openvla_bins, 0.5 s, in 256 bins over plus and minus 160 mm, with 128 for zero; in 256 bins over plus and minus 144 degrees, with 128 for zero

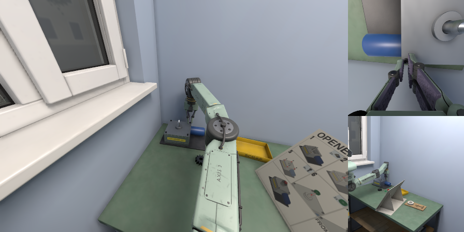R 108 28 797, 1 83 56, -98 -10 17, 8. Base. Camera 535, 0 -86 -51

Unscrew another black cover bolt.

127 128 128 128 122 123 35 128 128 128
